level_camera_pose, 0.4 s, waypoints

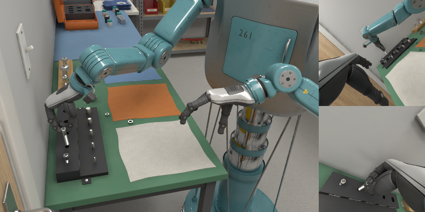R -247 506 679, 0 100 0, -100 0 9, 6, tips 15 35 124, 23 58 126, 4 52 124. L 128 447 632, -41 91 -6, 90 42 15, 96, tips 15 12 123, 21 -106 124, 4 -106 125. Base. Camera 1430, 2 53 85, 100 -4 0
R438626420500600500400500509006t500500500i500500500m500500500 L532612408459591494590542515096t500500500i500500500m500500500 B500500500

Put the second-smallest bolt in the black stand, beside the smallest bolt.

R438627420497600499400498509000t504517494i497482492m500499499
